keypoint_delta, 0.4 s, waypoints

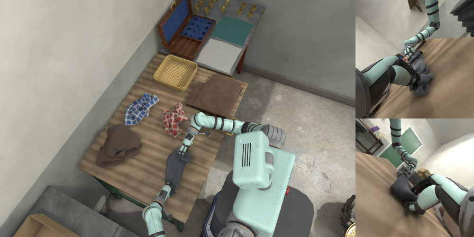R -34 1326 547, -33 80 -50, -43 -60 -67, 27, tips 13 20 104, 18 59 105, 3 60 105. L -107 1333 354, 18 88 44, -33 47 -82, 0, tips 11 -43 102, 18 -39 104, 2 -40 104. Base. Camera 2148, -4 86 50, 100 5 0

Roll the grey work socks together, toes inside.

R498505500495492489505504503t500504501i500493500m500492500 L500501500499501498499502499t506476485i498518490m503508495 B499500500
